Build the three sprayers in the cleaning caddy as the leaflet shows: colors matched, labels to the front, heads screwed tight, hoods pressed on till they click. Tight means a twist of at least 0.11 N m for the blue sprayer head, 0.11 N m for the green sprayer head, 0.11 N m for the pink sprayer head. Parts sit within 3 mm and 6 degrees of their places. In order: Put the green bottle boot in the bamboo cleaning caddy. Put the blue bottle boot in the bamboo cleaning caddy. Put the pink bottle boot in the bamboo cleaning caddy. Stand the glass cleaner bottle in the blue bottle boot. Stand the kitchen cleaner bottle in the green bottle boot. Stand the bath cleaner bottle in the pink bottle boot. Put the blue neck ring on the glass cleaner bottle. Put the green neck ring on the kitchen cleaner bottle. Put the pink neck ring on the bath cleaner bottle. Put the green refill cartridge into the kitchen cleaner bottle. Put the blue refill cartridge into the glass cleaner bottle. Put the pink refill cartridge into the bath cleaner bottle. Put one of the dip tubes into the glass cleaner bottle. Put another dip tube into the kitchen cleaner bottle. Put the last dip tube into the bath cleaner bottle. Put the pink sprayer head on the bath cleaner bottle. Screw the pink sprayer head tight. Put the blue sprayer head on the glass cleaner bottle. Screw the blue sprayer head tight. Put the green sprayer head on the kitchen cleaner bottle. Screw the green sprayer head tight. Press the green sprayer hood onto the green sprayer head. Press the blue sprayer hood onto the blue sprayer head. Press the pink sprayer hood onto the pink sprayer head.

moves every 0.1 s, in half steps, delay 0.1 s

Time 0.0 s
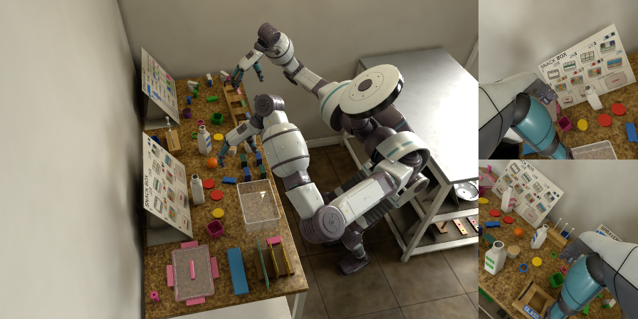C547 R506782641501600500407501462119t521487652i530630654m506630655e574814708 L493768503500600501592500538119t521514652i530370654m506370654e563772425

hold
L506494487e517480485
L516486466e543458461
L531478436e576438434
L545478412e605428420
L555480394e635422411
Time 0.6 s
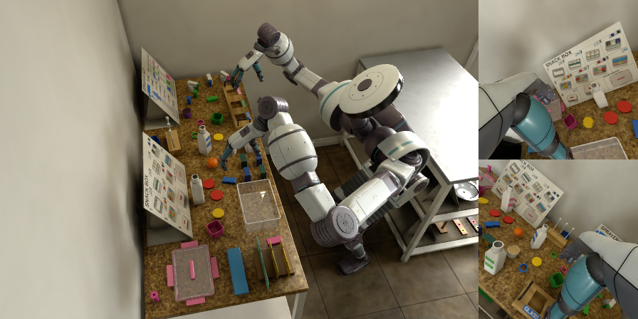C547 R506782641501600499407501462119t521487652i530630654m506630655e574814708 L497766494500600500592500538119t521514652i530370654m506370654e571764418

L558480384e642438417
L561486381e626482428
L559486380e610512438
L557488380e603526444
L559488378e603524453
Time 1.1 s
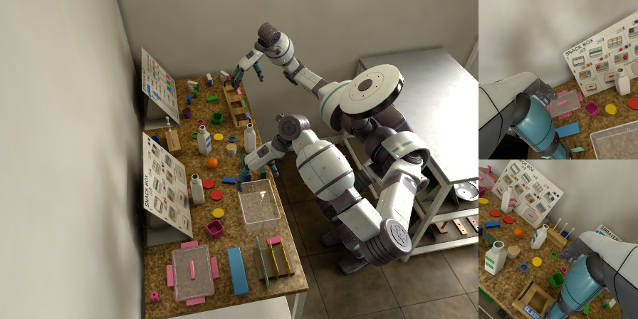C547 R506782641501600499407500462119t521487652i530630654m506630655e574814708 L512761464499600501592500538119t521514652i530370654m506370654e603755397

L561488381e602526459
L561486381e603524465
L559488380e598524472
L559488380e593526477
L559488382e590522483
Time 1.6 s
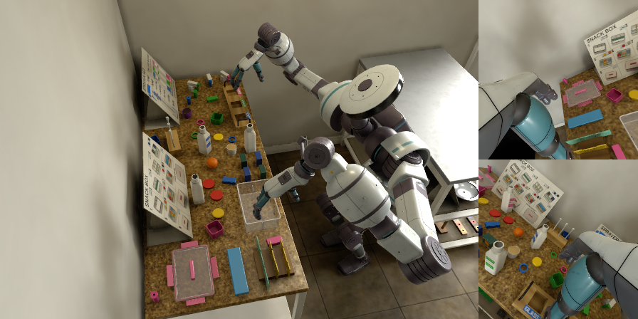C547 R506782641501600499407500462119t521487652i530630654m506630655e574814708 L527758433499600501593500538119t521514652i530370654m506370654e630761386

L559488382e589520487
L555492390e581518491
L550494399
L541496414
L535498427
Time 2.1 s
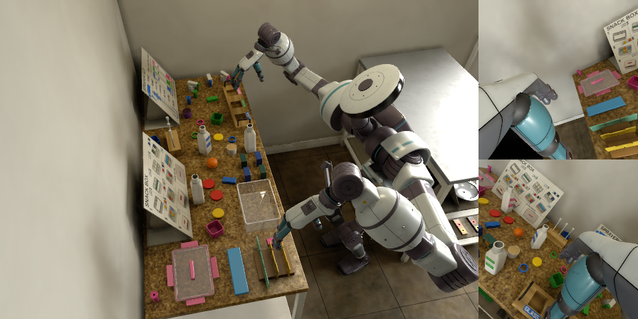C547 R506782641501600499407500462119t521487652i530630654m506630655e574814708 L541756404499600501593500538119t521514652i530370654m506370654e652767382

L528504444
L521508459
L512508476
hold
hold
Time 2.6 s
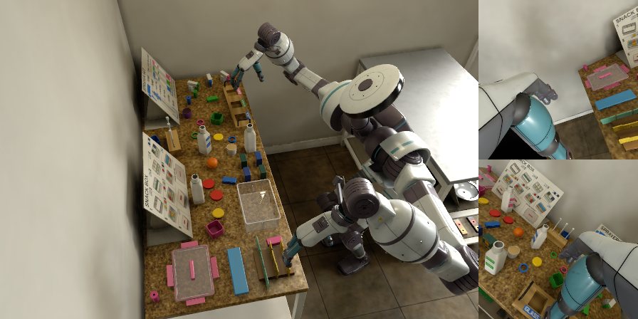C547 R506782641501600500407500462119t521487652i530630654m506630655e574814708 L547757392499600501592500538119t521514652i530370654m506370654e660770382

hold
L500500500
R500496500 L500496500
R502490500e496494499 L502490500e494496499
R502480500e496486497 L502480500e488494500
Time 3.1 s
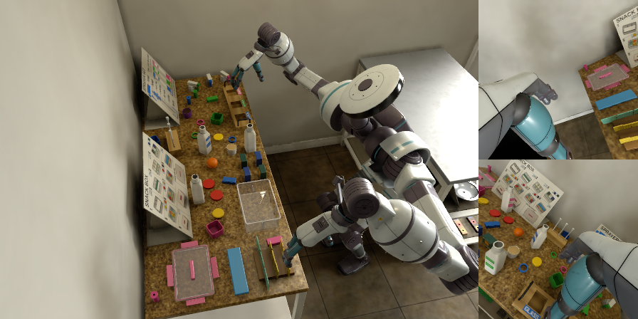C547 R506782641501600500407501462119t521487652i530630654m506630655e574814708 L547757393500600500592500538119t521514652i530370654m506370654e660770382

R500470500e496476497 L502470500e486488500
R500462500e498466498 L500460500e486478500
R502456500e498458500 L500454500498500500500e486470502
R502446500e498450502 L500446502e482466501
R500438502500500502500e494444501 L500438502e475466502
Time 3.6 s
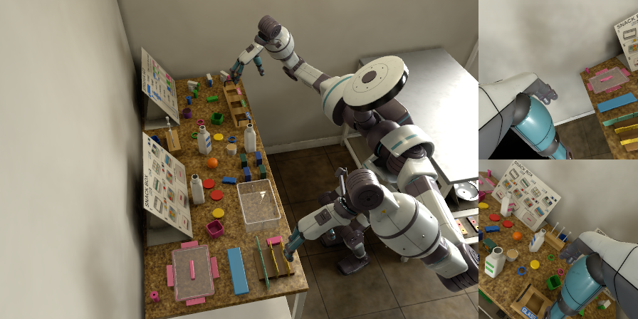C547 R507772641501600500407500462119t521487652i530630654m506630655e573806707 L547747393499600500592501538119t521514652i530370654m506370654e657766382

R500444502e496448501 L500444500e479466503
R500460500e500462500 L500460500e489470502
R500462498e500460500 L500460500500500500500e493470503
R500458500e500458500 L500458500e491468503
R500458500e500458500 L500458500e493466503
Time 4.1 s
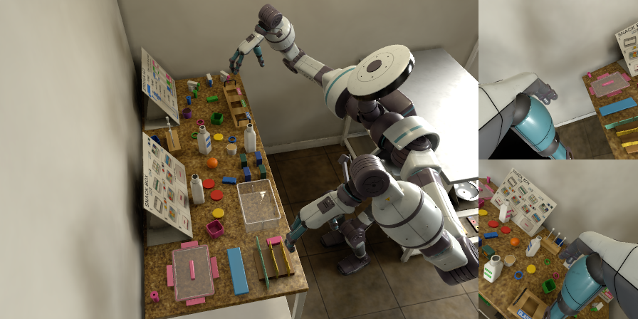C547 R506759641500600499407500462119t521487652i530630654m506630655e572794707 L547734393499600500592501538119t521514652i530370654m506370654e653758382

R500458500e500458500 L500458500e495464503
R500456500e500458500 L500456500e495464503
R502454500e500456500 L502454500e493462503
R502452500e500454500 L502452500e493460503
R500452500e500452500 L500450500e493460505
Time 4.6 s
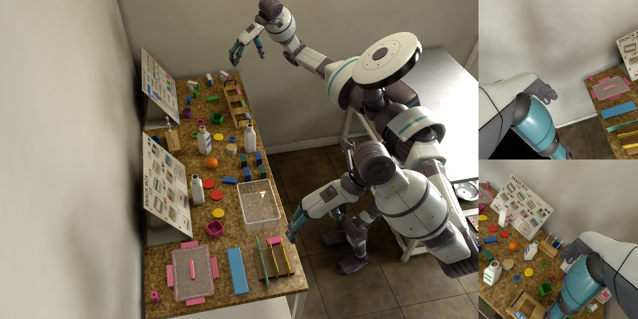C547 R507747641500600499407500462119t521487652i530630654m506630655e572783707 L547722393499600500592501538119t521514652i530370654m506370654e651748383

R500452500e502454500 L500450502e495458505
R500452502e502454500 L500450502500500502500e497456504
R502452502e504454501 L502452500e499460504
R502454500e504456501 L502454500e499458506
R500452500500500502500e506454501 L502452500e499454506
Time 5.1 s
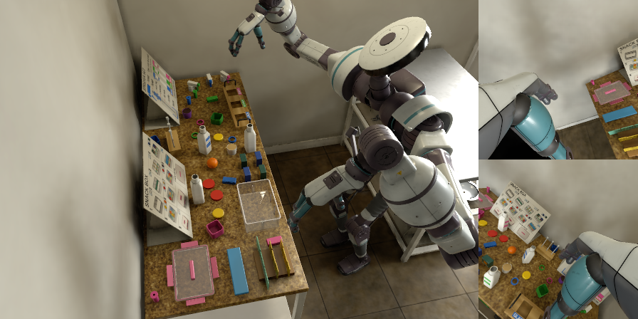C547 R507735641500600499407500462119t521487652i530630654m506630655e573770708 L547709393498600500592502538119t521514652i530370654m506370654e650737384

R500454500e506454501 L500452500e499454506
R502456500e506454501 L500456500e499458508
R502456500e508454501 L500458500e501458508
R500456500e510454502 L500458500e502458511
R498460500e510454502 L500462500e504456511
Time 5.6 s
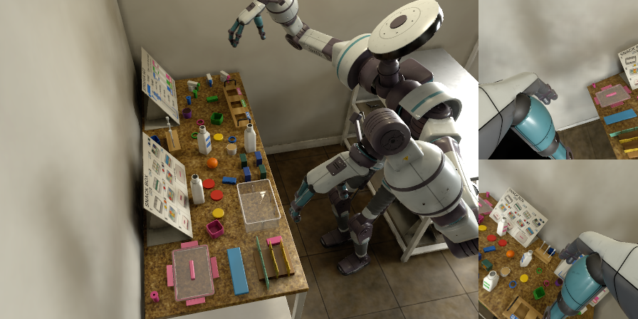C547 R507723641499600499407499462119t521487652i530630654m506630655e574758708 L548697393498600500592501538119t521514652i530370654m506370654e650726386

R498468500e512460502 L498470500e506462511
R498478500500500498500e512468500 L496482499500500498500e504472511
R496488499e508480499 L494492499e496486510
R496498497 L494502499500500498500e491502507
R496506497 L494510497
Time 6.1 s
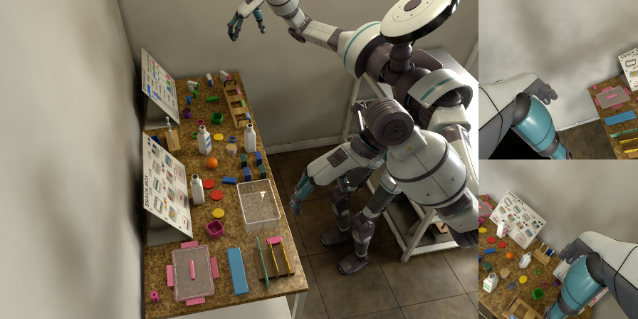C547 R506717641501600499407500462119t521487652i530630654m506630655e577748708 L547692393499600500593501538119t521514652i530370654m506370654e651718389

L498498498
hold
R504496503500500500500
hold
R502498500 B502502499
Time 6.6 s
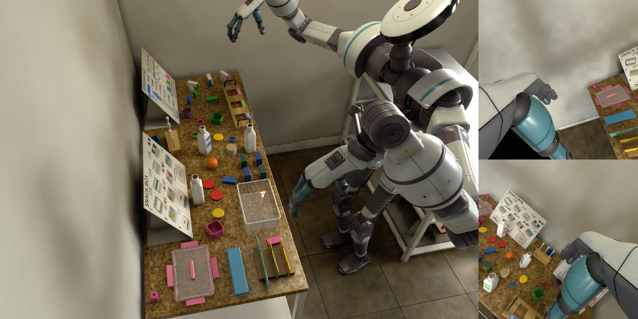C547 R506718641501600500407501462119t521487652i530630654m506630655e577748708 L546693392500600500592500538119t521514652i530370654m506370654e649719389

B505506497
B509512495
B513517493
B517522491
B521526489
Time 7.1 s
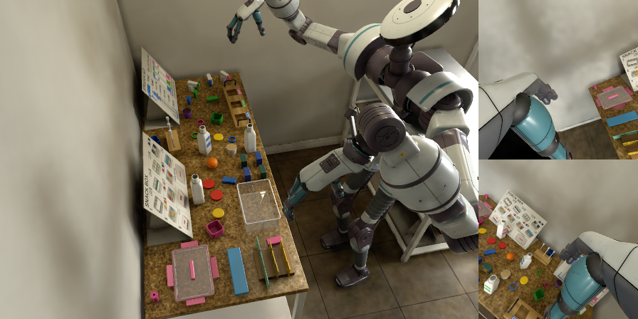C547 R506718637501600499407500464119t521487652i530630654m506630655e577748704 L542693388500600500593500537119t521514652i530370654m506370654e646719384

B524530488
B526532486
B528535485
B530537484
B531538484
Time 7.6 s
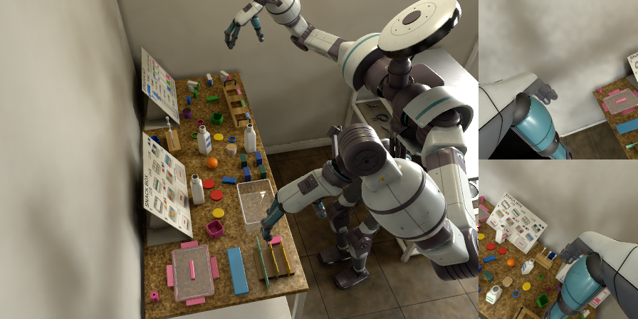C547 R503718624501600499405500468119t521487652i530630654m506630655e578748689 L528693374500600500595500532119t521514652i530370654m506370654e632719366

B531538483
B531538484
B531537484
B529536485
B527534485
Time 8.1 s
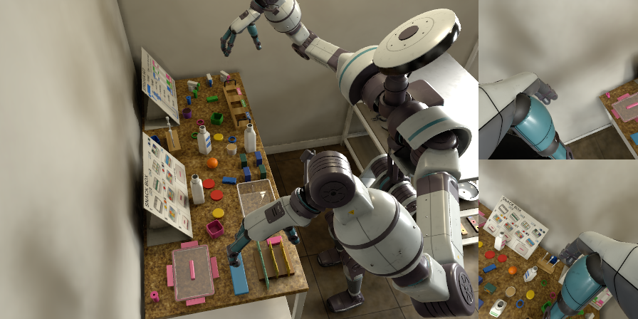C547 R499718609501600499404501474119t521487652i530630654m506630655e578748669 L509693357500600500596500526119t521514652i530370654m506370654e613719344

B525531487
B522527488
B518523490
B515518492
B511513494
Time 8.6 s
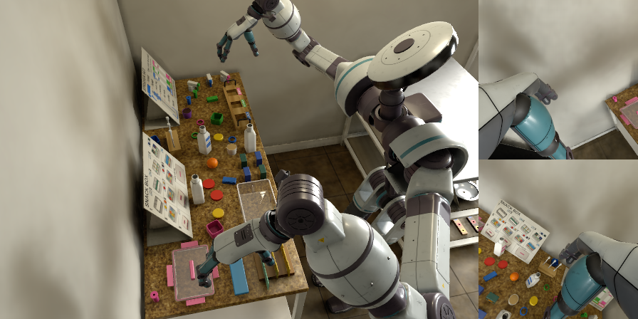C547 R496718597501600500402501478119t521487652i530630654m506630655e577748654 L495693346500600501598500522119t521514652i530370654m506370654e597719327

B507509496
hold
hold
hold
hold
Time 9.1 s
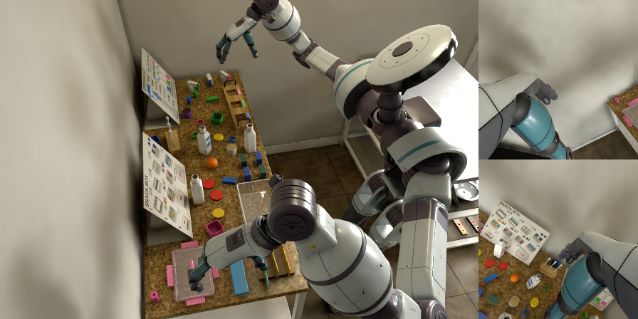C547 R496718596501600500402501479119t521487652i530630654m506630655e577748650 L492693344500600501598500521119t521514652i530370654m506370654e593719323

hold
hold
hold
hold
hold
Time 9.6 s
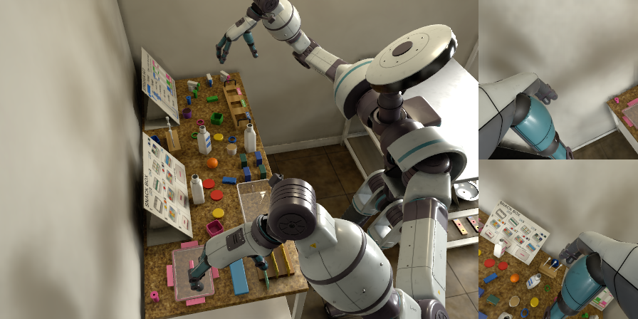C547 R496718596501600499402501479119t521487652i530630654m506630655e577748650 L492693344500600500598500521119t521514652i530370654m506370654e593719323

hold
hold
R489526514500504500500t500503501i500497501m500497500e520512503
R479552529500508500500t500506501i500493501m500493500e539522507
R475572538500510500500t500510501i500490501m500490500e542538501
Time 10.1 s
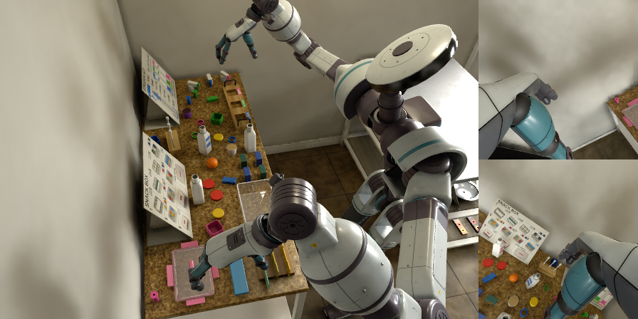C547 R494721598501600499402501481119t521488652i530628654m506629654e578749650 L492693344500600500598500521119t521514652i530370654m506370654e593719323

R477574541500512500500t500511500i500490500m500489500e532552493
R475582542500512500500t500510500i500491500m500489500e525566484
R468598545500514502500t500510500i500490500m500489500e530576479
R463610551502516502500t500510500i500490500m500489500
R464620555502516500500t500506500i500491500m500495500
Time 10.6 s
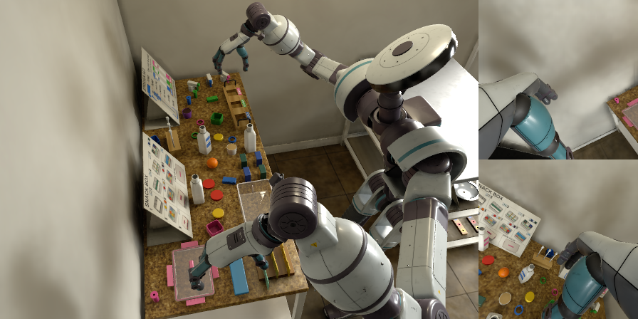C547 R488743609501600499400501492087t522504653i530611655m506611654e587763648 L492693344500600500598500521119t521514652i530370654m506370654e593719323

R464618557502516500500t500505500i500497500m500495500
R464618557502516502500t500501500m500499500
R464620557502516502500t500512500i500494500m500495500
R464620555502516500500t500501500i500499500m500498500
R464620555502516500500t500506500i500496500m500497500
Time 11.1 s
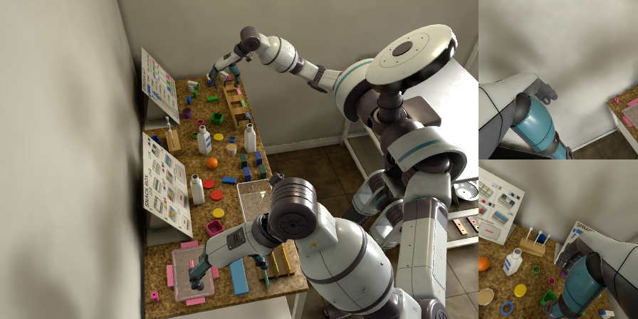C547 R479774624501600499400501507069t522514653i530603655m506604655e596780641 L492693344500600500598500521119t521514652i530370654m506370654e593719323

R462620554502516502500t500496500i500502500m500501500
R462620554502516502500
R465618553502516502500m500501500
R465614551502516502500
R468606547502514502500
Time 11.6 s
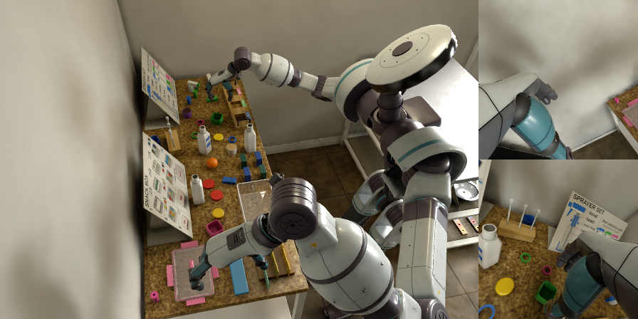C547 R470805638502600499402502521072t521512653i530604655m506604654e601789635 L492693344500600500598500521119t521514652i530370654m506370654e593719323

R471594542502512502500
R478580535504510503500
R481566527504508503500
R487550518502506502500
R490534512
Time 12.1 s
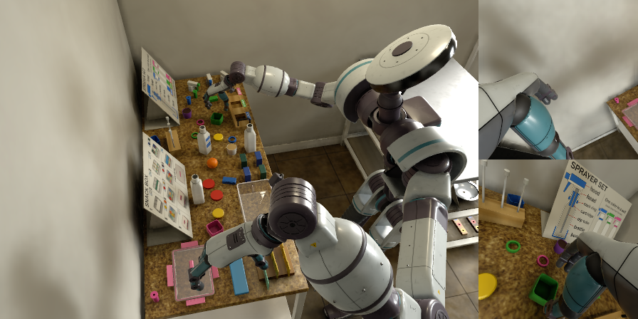C547 R465827648501600499405501530072t521512653i530604655m506604654e599795630 L492693344500600500598500521119t521514652i530370654m506370654e593719323

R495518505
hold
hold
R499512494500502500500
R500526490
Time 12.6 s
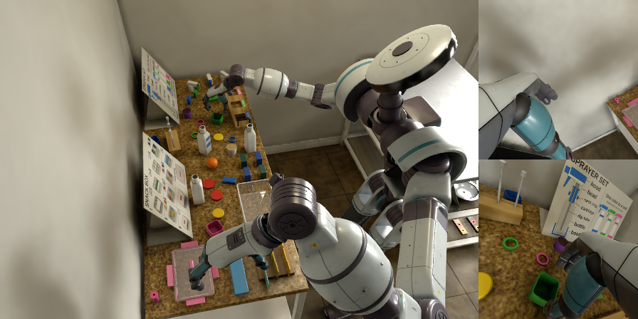C547 R464830649500600500405500531072t521512653i530604655m506604654e599797629 L492693344500600500598500521119t521514652i530370654m506370654e593719323

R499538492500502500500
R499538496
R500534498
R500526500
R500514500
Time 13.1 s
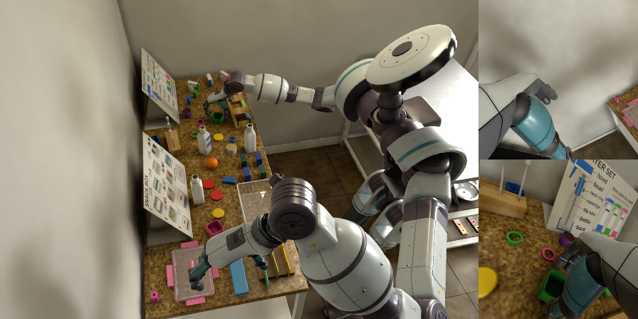C547 R464839647501600500405501532072t521512653i530604655m506604654e600800626 L492693344500600500598500521119t521514652i530370654m506370654e593719323

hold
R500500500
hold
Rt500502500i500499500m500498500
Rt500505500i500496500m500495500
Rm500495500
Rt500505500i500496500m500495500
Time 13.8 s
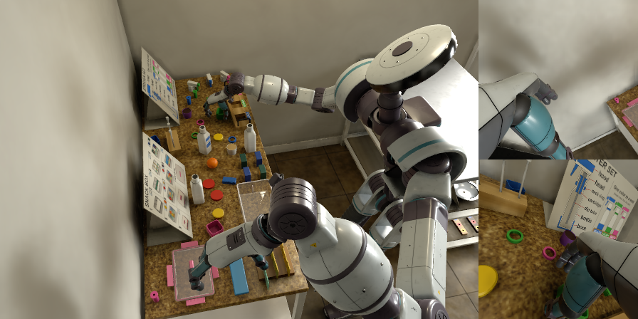C547 R464840647500600500405501532069t522513653i530603655m506602655e600801625 L492693344500600500598500521119t521514652i530370654m506370654e593719323

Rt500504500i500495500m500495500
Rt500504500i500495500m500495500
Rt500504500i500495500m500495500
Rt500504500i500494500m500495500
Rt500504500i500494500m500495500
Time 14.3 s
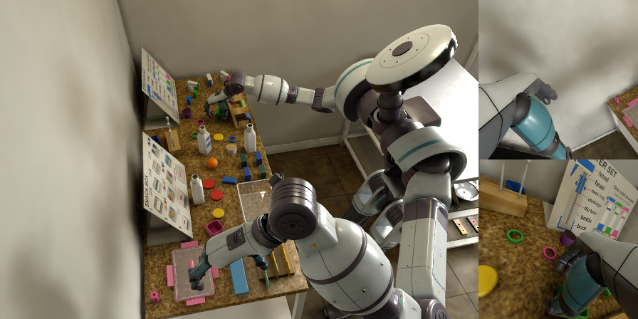C547 R464840647500600500405501532055t522520653i530595655m506594655e600801625 L492693344500600500598500521119t521514652i530370654m506370654e593719323

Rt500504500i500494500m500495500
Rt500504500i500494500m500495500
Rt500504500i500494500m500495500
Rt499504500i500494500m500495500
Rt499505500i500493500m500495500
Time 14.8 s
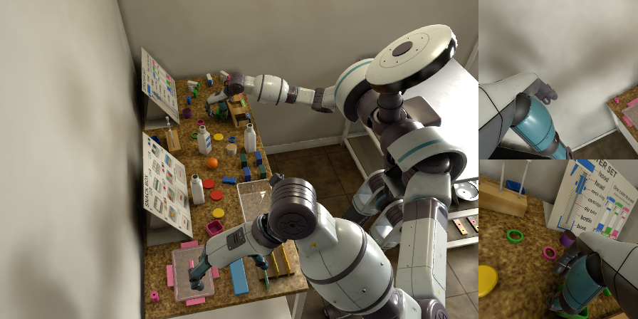C547 R464840647501600500405501532040t522526653i530586655m506587655e600801625 L492693344500600500598500521119t521514652i530370654m506370654e593719323

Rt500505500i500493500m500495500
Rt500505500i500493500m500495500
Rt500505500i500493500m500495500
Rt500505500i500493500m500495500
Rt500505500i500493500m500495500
